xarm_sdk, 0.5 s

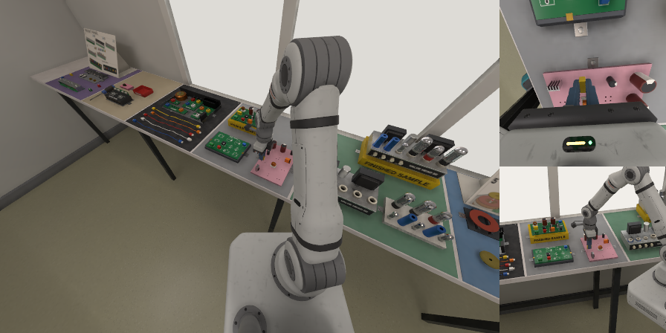R 539 88 49, 0 0 -100, 87 -49 0, 10. Base. Head 0 53. Camera -3 149 683, 60 0 -80, 0 -100 0
arm.set_servo_cartesian([539.2, 88.1, 49.2, 179.9, -0.1, 60.6])
arm.set_gripper_position(81)
base.move(0.0, 0.0, 0.0)
head.move(0.0, 53.0)

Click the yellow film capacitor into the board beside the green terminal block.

arm.set_servo_cartesian([602.6, 199.8, 71.0, 180.0, 0.0, 60.7])
arm.set_gripper_position(4)
